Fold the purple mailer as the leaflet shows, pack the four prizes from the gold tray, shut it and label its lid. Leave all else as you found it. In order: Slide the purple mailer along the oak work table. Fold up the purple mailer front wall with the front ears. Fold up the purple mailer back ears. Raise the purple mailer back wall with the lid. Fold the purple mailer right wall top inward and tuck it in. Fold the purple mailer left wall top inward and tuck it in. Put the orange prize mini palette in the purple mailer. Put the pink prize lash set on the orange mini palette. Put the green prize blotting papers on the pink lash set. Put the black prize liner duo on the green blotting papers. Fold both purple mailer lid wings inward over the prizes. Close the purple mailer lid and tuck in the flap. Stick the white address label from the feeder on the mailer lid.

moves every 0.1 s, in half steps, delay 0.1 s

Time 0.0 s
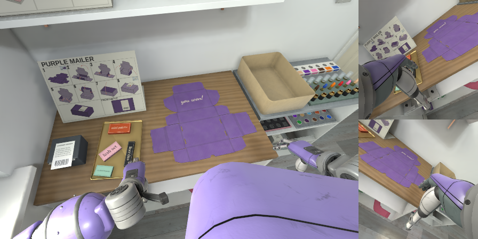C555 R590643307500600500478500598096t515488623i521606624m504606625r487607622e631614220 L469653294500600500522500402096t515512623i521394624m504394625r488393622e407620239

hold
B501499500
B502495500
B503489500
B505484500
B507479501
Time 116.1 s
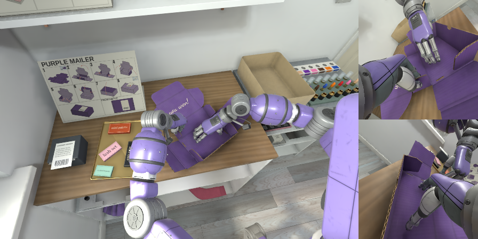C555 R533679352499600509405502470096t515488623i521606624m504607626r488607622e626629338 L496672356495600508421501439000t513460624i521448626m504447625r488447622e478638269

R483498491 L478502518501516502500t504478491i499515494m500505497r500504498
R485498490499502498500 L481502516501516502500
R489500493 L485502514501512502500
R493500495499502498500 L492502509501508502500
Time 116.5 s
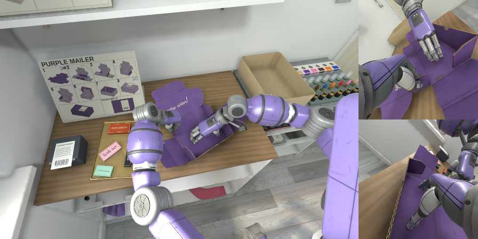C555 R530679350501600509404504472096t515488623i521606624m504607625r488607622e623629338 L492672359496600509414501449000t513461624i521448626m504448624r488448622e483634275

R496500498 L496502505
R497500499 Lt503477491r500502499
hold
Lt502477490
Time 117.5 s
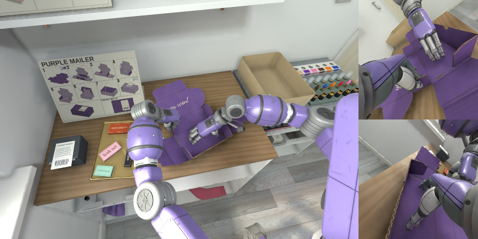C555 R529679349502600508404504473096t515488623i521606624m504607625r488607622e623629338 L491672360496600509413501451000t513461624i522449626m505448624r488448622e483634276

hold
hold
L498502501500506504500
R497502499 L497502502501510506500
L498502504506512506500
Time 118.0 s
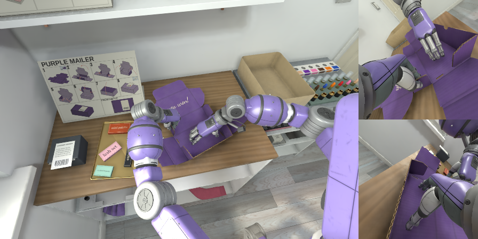C555 R530679349502600508404504473096t515488623i521606624m504607625r488607622e623629338 L491672360494599509412499453000t513461624i522449626m505448624r488449622e484633277

R496502498500502500500 L500504504507514505500
R498502497 L500504504506514503500
R498502497500502500500 L500502504505512501500
L500504504504508502500
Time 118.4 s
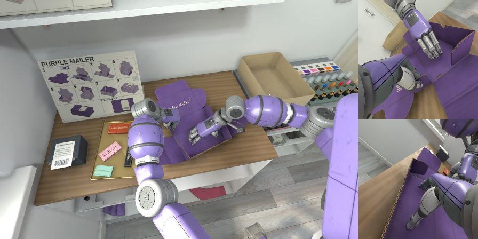C555 R529679349502600508404504474096t515488623i521606624m504607625r488607622e622629338 L491672361493599514408499462000t514461624i522449626m505448624r488449622e485632278

R497502499 L499504503505506504500t502469484m500507496
R499508498
R499516498
R500522500
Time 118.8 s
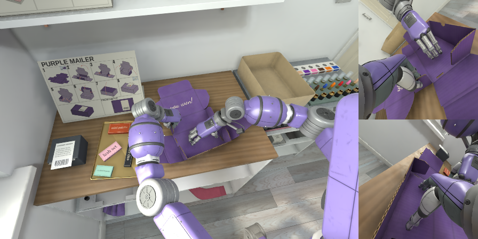C555 R529680348502600508403504474096t515488623i521606624m504607625r488607622e622630338 L491672362492598516406498465000t513461624i522449626m505448624r488449622e485632278

R500526500
R501528502
R501534502m500500501
R503534501 L499504503
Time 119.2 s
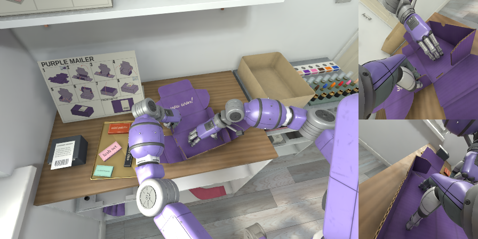C555 R528682348499600508403501474096t515488623i521606624m505606624r488607622e623632337 L491672362492598517406498465000t513461624i522449626m505448624r488449622e485632278

Rm499501502
Rm499502502
hold
L497504502
R503534501m499503503 L498502497504498500500
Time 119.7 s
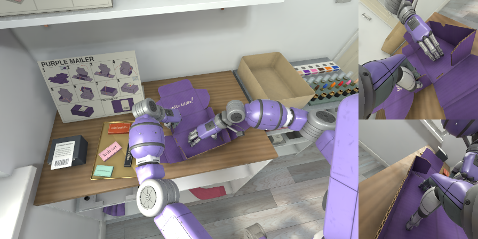C555 R528683348496600508403499474096t515487623i521605624m504605624r488607622e624632337 L491672362492598517406498465000t513461624i522449626m505448624r488449622e485632278

R503536501t501501500 L502502487508498502500
L504502484509498504500
Rm499504503 L506506483508500502500
L508510482508498502500
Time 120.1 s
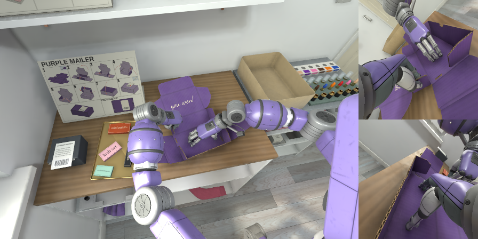C555 R528683348496600508403498474096t515487622i521605624m505605625r488607622e624633337 L492671359490597522407498463000t513461624i521449626m505449624r488449621e480637271

Rm498505502 L508512482506496503500e476516463
R503538501 L508516482505498501500
Rt501502501m498506502 L508518482
L510520481499500498500
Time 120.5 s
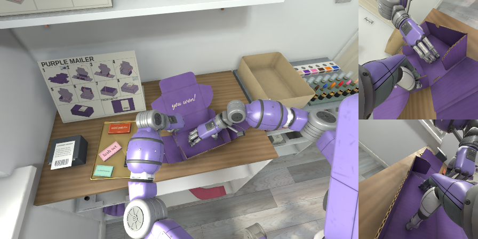C555 R528683348495600508404497474096t515487622i521605624m505605625r488607622e624633337 L494671356487595529408499461000t511461624i521449626m505449624r488449622e475640264

Rm498506501 L509520483496498498500
Rm497507501 L506518490496498498500
Rt501502500m497507500
L501516497
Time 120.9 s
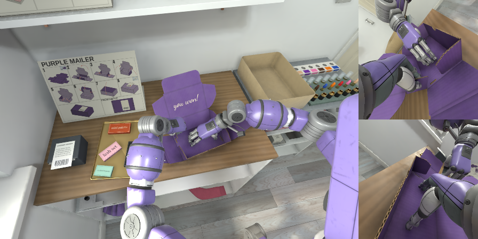C555 R528682348495600508404497474096t515488623i521605624m504605626r488607622e624633337 L495672353487595529408500460000t510461624i521449626m505448624r488448622e474642262

Rt501502500m497508500
Rt501503501
Lt507468485m500507496r500502499
Rt501504501
hold
Rm497508500
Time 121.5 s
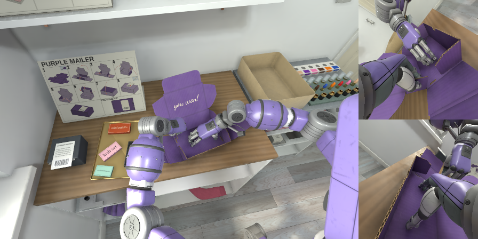C555 R528683348495600508404498474096t515489623i521605624m504606625r488607622e624633337 L495672353487595529408500460000t510461624i521449626m504448623r487448621e474642262

hold
Lt508468484
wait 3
Rm497508501
Lt509468484r500501500
Rt502503501
Rt502502500
Rm497509500
Lt509468484i498520490r501503499
hold
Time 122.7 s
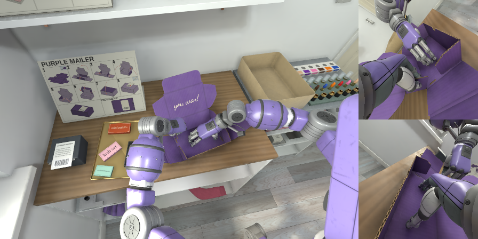C555 R528683348496600508404498474096t515490623i521605624m504606625r488607622e624632337 L495672353487595529408500460000t510460624i521449626m504448623r487448622e474642262

Rm497509500
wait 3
Lt510468484m501508496
Rm497510500
hold
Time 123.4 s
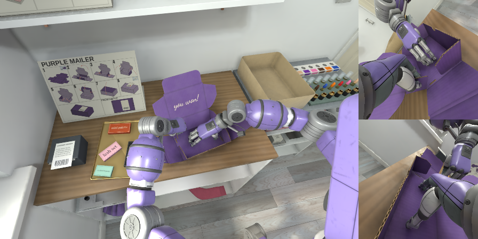C555 R528682348496600508404498474096t515490622i521605624m504606625r488607622e624632337 L496672353487595529408500460000t511460623i520448626m505448624r488448622e474642262

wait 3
Rm497510499
hold
Lt511468484i499521491m500508497r500502499
hold
Rm499503501
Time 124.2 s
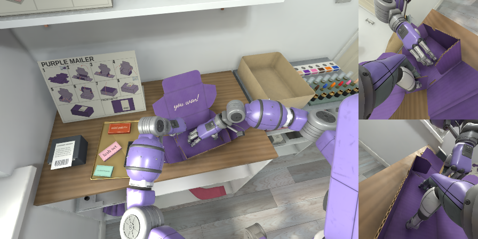C555 R528683348497600509403499474096t516489622i521605624m502612624r488607622e624632337 L495672353487595529408500460000t511460623i520448626m505448624r488448622e474642262

Rm500499502
Rm501496502
Rm502492503
Rt501503501m503490503
Rm503488503
Rm503486503
Rm504484503
Rt501505501m504482503
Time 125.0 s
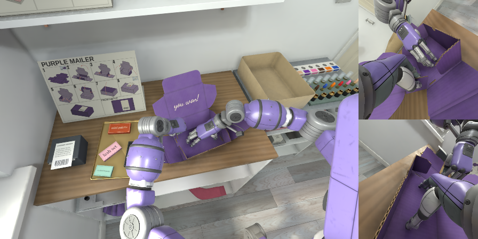C555 R528683348497600508403499474096t516487622i522605625m502614623r488607622e623632337 L495672353487595529408500460000t511460623i520448626m504448624r487448622e474642262

Rm504482503
Rt500505501i499502499m504481503 L501516497
Rm504481503 L505520488495500499500
Rm504482504 L507526484491500496500
Rm503484504 L507526484488498495500
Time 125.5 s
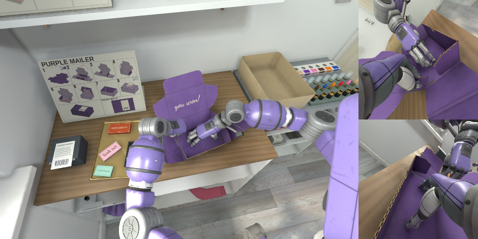C555 R528683348497600509403499474096t516489622i522603625m504606624r488607622e623632337 L496673351488595528408500460000t511460624i520448626m504448624r487448622e474642260

Ri499504499m503486504 L506528487487498494500
Ri499505498 L507528489487500494500
Rt499503500 L507526492487498494500
Ri500501500m502489504 L504522495488498495500
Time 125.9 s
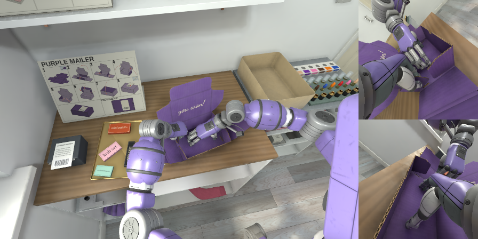C555 R527683348496600509403498474096t516489622i520607623m505604624r488607622e623632337 L498676349491597521409500458000t513460624i520448626m504448624r487448622e474643260

Ri501499501 L502520496491498496500
L502520499494498497500
Rm501490504 L500522500
L498522501
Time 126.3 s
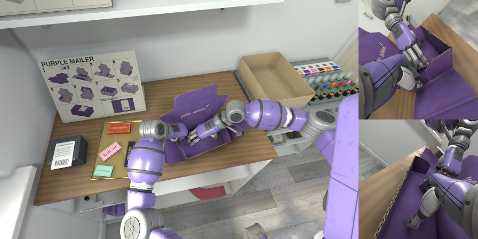C555 R527682348496600509403498475096t515490622i521606624m505604625r488607622e624632337 L498678348492598519410501457000t514460624i520448626m504448624r488448621e474644260

Rm501491504 L498524501
hold
hold
Rm501492503
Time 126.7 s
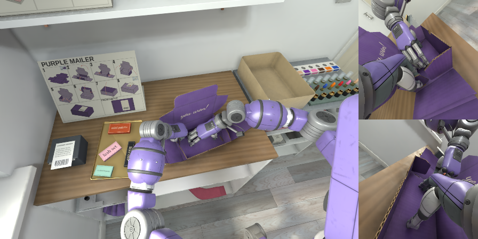C555 R528682348495600509403498475096t515491622i521606624m504604626r488607622e624632337 L498678348492598519410501457000t514460624i520448626m504448624r488448621e474644260

hold
Rm501493502
Lt507468484i499522490m500508496r500501500
Rm501494502
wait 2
Rm501495502
Rt501501500 Lt506468484i499521491
Rt501501501m501495503
hold
Rm501496503 Li497522490
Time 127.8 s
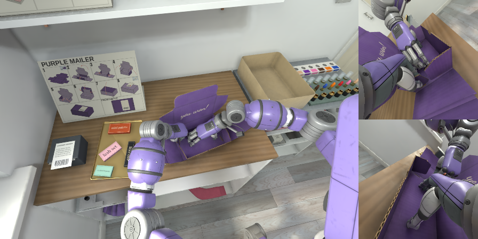C555 R528682348496600509403498474096t515491622i521606624m504605625r488607622e624632337 L498678348492598519410501457000t514460624i522448626m503449624r487448622e474644260

hold
hold
Rm501497503
Rt502501500
Rm501498502 Lt504468484i497522489
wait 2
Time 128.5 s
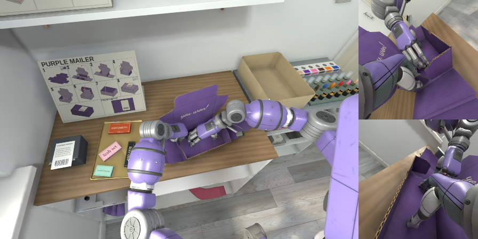C555 R528682348496600509403498474096t515491623i521606624m504605626r488607622e624632337 L498678348492598519410501457000t513460624i521448626m503448624r487448622e474644260

Rm501498502
Rm501499502
hold
hold
hold
Rm501499502
Rm501500502
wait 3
Rt503501500 Lt503469484m502509495
Rm501501502
Lm501508496
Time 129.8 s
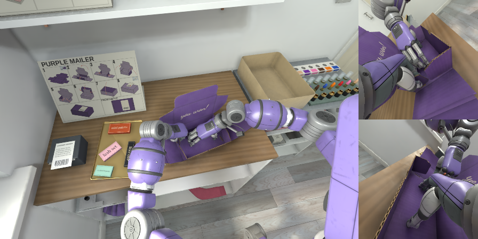C555 R528682348496600509403499474096t515492623i521606624m504606625r488607622e624632337 L498678348492598519410501457000t513460624i521448626m505448623r487448622e474644260

Rt502501501 Lm499506498
hold
Lm500507497
Rt503501500m501501502 Lm501508495
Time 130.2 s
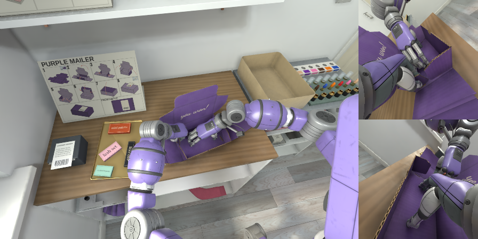C555 R528682348496600509403499474096t515492623i521606624m504606625r488607622e623632337 L498678348492598519410501457000t513459623i521447626m504448624r487448622e474644260

hold
Rm501502502
Lt502469484i498523489m500507497
Rm500502502
hold
R502528499498500489500t500512503i500491502m500496501r500495500
R499508498500500496500t500517502i500485501m500490500r500489500
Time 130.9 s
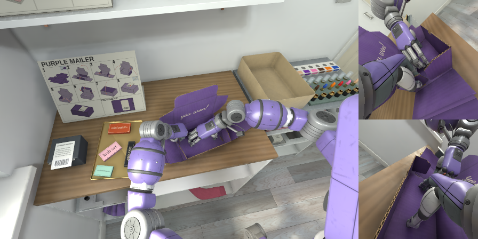C555 R528682348496600509403498474096t515492623i521604625m504606626r488606622e624632337 L498678348492598519410501457000t513459623i521447626m504448624r487448622e474644260

R497486499500500500500i500485501m500488500r500489500e504486502
R500466500499500503500i500489500m500489500r500489500e507476505 Lt506471486i498522490m500507497r501505498
R504452500t500509500i500489500m500490500r500489500
R506450499t500508500i500488500m500488500r500489500
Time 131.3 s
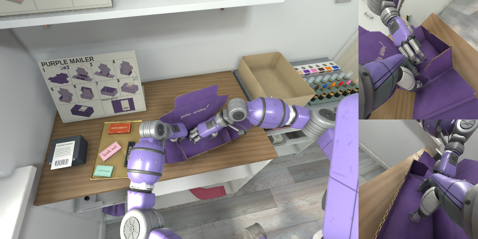C555 R528676348494599509403497474066t515509625i521587626m504592626r488591622e626628338 L498678348492598519410501457000t514459623i521447626m504448624r488449622e474644260

R506452499t500507500i500489500m500488500r500489500
R506452499t500508500i500488500m500488500r500489500
R512456500t500508500i500488500m500488500r500488500
R520456502499498498500t500509500i500494500m500487500r500488500
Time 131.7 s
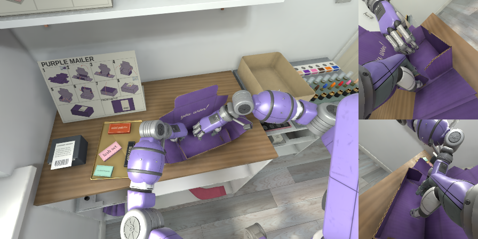C555 R530665347495599509403497474041t515519625i521571626m504577626r488577622e628624338 L498678348492598519410501457000t514459624i522447626m504448624r488449622e474644260

R526466505499496498500t500502500m500496500r500494500
R537476511502494499500t501513497i500491498m500496499r500494500
R544484512502494499500t500501500i500498500m500497500r500498500
R547490514499494498500t500503499i500498499m500498499r500497500e535490496
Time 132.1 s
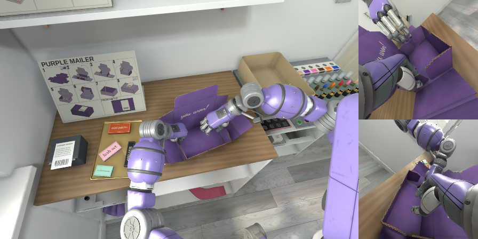C555 R537659348495599510404498471025t516527624i521565625m504570625r488569622e631622338 L498678348492598519410501457000t514459624i522447626m504448624r488449622e474644260

R547496514499492498500t501514496i499493498m500494498
R546498515501492497500t500501500i499500500m500499500
R542508513501494497500t500510498i500495499m500497500
R535524512500496500500t499492502i501506501m500501501
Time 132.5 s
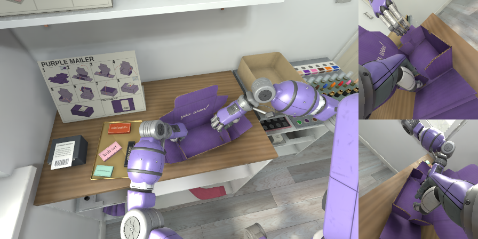C555 R548658351496599510406500465016t516533623i520562624m504566625r488567622e641621337 L498678348492598519410501457000t514459624i522447626m504448624r488449622e474644260

R527538510500496500500
R516546507t499492502
R507548505i500502501
R502544503
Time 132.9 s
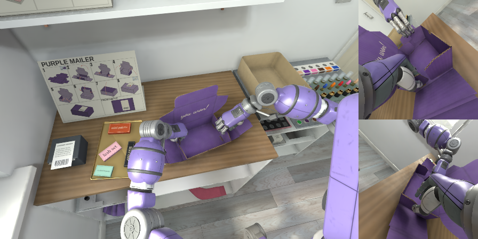C555 R553667352496599510407499464025t515527624i521567625m504566625r488567622e645625335 L498678348492598519410501457000t514459624i522447626m504448624r488449622e474644260

R499532503
R498518501
hold
hold
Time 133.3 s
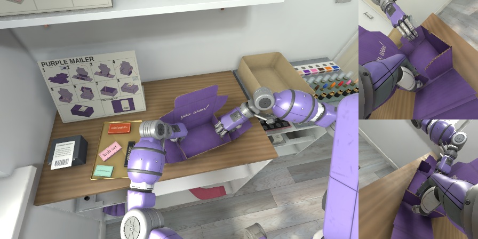C555 R553671352496599510407499464025t515526624i521567625m504566625r488567622e645627335 L498678348492598519410501457000t514459624i522447626m504448624r488449622e474644260

hold
hold
R498502504
Re497494502
R498502504
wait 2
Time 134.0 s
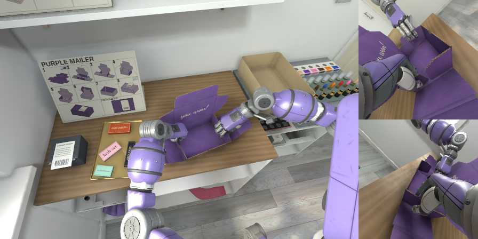C555 R552671353496599510407499464025t515526624i521567625m504566625r488567622e645627335 L498678348492598519410501457000t514459624i522447626m504448624r488449622e474644260

R498502501t500503500i500497500m500498500r500497500
R496502500t500506500i500495500m500496500r500494500
Ri500494500m500496500
Rt500505500i500494500m500495500r500494500
Rt500505500i500494500m500495500r500494500
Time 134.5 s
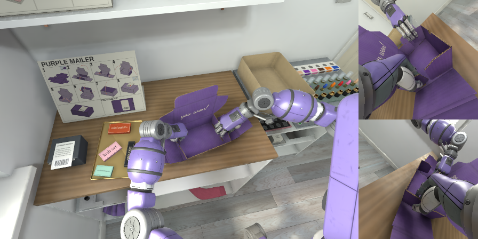C555 R552671353496599510407500464016t515532624i521562626m504563625r488562622e644627335 L498678348492598519410501457000t514459624i522447626m504448624r488449622e474644260

Rt500505500i500494500m500495500r500494500
Rt500505500i500494500m500495500r500494499
Rt500505500i500494500m500495500r500494499
Rt500505500i500495500m500495500
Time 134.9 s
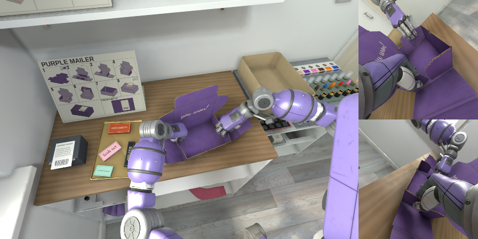C555 R552671353496599510407499464004t515537625i521555626m504557625r488554622e644627335 L498678348492598519410501457000t514459624i522447626m504448624r488449622e474644260

R499502503t500501500i500498499m500495500
R497508506t501506498i499494498m500500499r500496500
R493512508t502516494i499489496m500498498
R492514509t503527488i499487494m500496497
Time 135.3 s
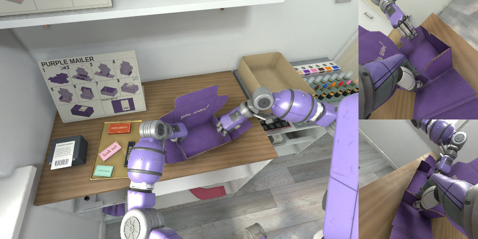C555 R552672353495599510407499464000t515537625i521551626m504553625r488550621e644627335 L498678348492598519410501457000t514459624i522447626m504448624r488449622e474644260

R492516509t503528487i499487493
R492520509t503528488i498485494m500495498r500499500 L499522498504502502500
R493520508i497485493r500498500 L498522497512502505500
R496520505499500498500m501493497 L497524495520502507500
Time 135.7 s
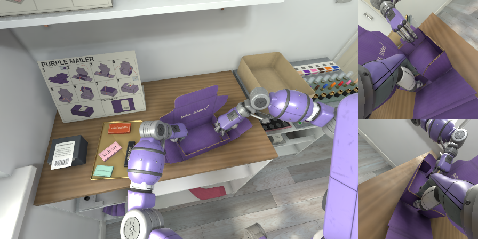C555 R550674355495599510407499464000t515540624i526551626m504553625r487548622e641628336 L498678348491597522409501458000t514459624i522447626m504448624r488449622e473645258

R499520503i492485493m501492496r501496498 L499526494527504510500
R503518501 L499526494530504512500
L499528494532504511500
L499528494532504511500
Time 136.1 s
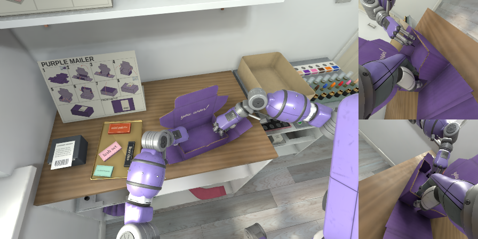C555 R549674355495599510407499464000t514540624i524551626m504553625r488547621e641629336 L498678347485589543408504460000t514459623i522448626m504447624r488448622e471650248

L497530495533504513500
Rt505526488i495484492m501491495 L498530497533506513500
L498528497528504512500
L497526499516502507500
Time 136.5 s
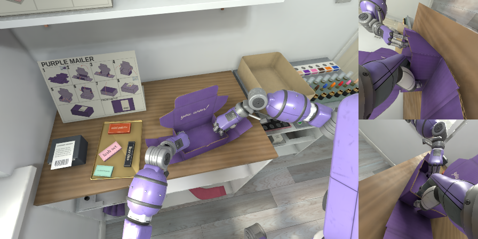C555 R549675355495599510407499464000t514540624i524551626m504553625r488547621e641629336 L498679347479573565407505464000t512459623i522448626m504447625r487448623e470654238

hold
hold
Rt504520492i496486494m500493496r500498499 L499522503502500503500e500500496
Rt501507498i498496499m500497499r500499500 L499522503506500503500
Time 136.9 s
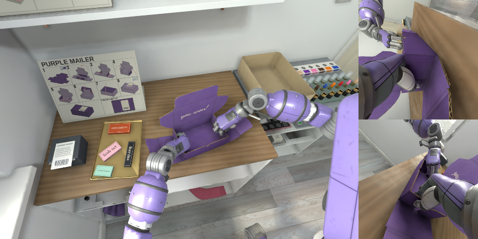C555 R549675355495599510407499464000t514540624i524551625m504554625r488547621e641629336 L498679347478569569407505465000t512459623i522448626m504447625r487447623e470655236

Rt500499500i499501500m500501500r500501500 L499522503507500505500
R503514501t500499500i499501500r500502500 L498522501507500505500
R501504502t500499500i500502500m500502500r500502500
R498492501500500500500t500498500i500502500m500503500r500503500
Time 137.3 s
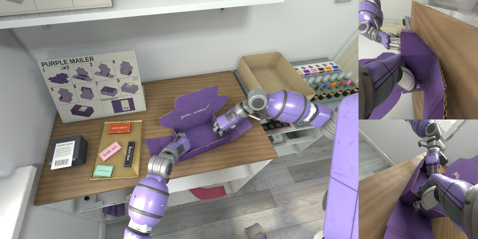C555 R549675355495599510407499464001t514538625i524552626m504555625r487548621e641629336 L498680347476564573406505465000t512459623i522448626m504447625r487447623e469655234

R496478500t500495500i501507500m500506500r500505500 L499522503501502502500
R499466503t501489500i500514499m500511500r499518500
R507444505498500501500t501485500i500517500m500515500r500523500
R520426511498502504500t501486500i498515500m500514501r501515500e521466500
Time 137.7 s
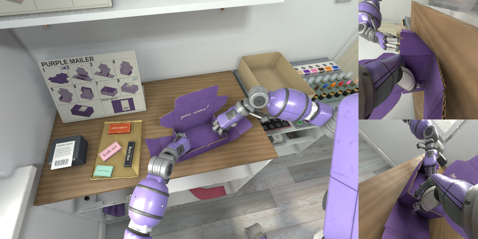C555 R549669355495599510407499464018t515530625i525562626m504564625r487560622e641626336 L498680347476563574406505465000t512459623i522448626m504447625r487448623e469655234

R547440526494508510500i497509500m500508500r501511500e545478490
R573468538491512517500e570498478
R586488545489512520500m500501500e575510470
R591496544489514520500r500501500e571512468 L497520502
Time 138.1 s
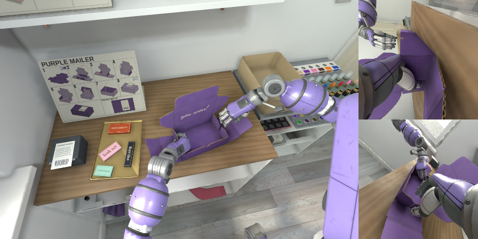C555 R561658361486599506405489470040t515519625i522574626m504574625r488575622e654624332 L498680347476564573406505465000t512459623i522448626m504447625r487448622e469655234

R589498545488514519500i499500500e565512464
R592500546488514519500e554508469
R589504545489514520500
R585512543489514520500
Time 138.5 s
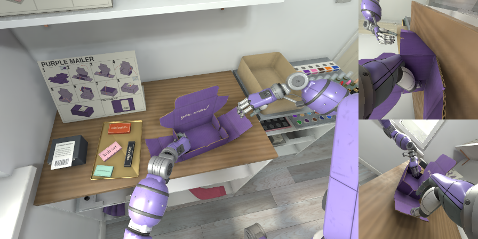C555 R580657370472596500406472482041t515519625i521574626m504575625r488575622e667626325 L498680347476564573406505465000t512459623i522448626m504447625r487448622e469655234

R561542534492510514500
R534570527495506507500
R511576515
R500562507
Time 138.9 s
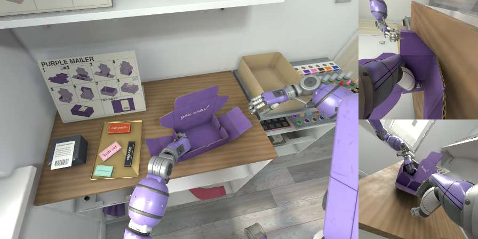C555 R591665376463593497408462489041t515519625i521574626m504575625r488575622e669630322 L498680347476564573406505465000t512459623i522448626m504447625r487448622e469655234

R498536504
hold
hold
R498502501
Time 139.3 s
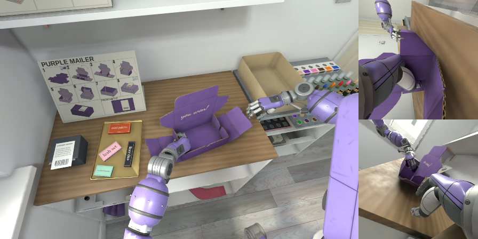C555 R591674377462593497408462490041t515519625i521574626m504575625r488575622e668633322 L498680347476564573406505465000t512459623i522448626m504447625r487448622e469655234

R496504500
R489508497
R483510494e498496504
R478496494497498499500
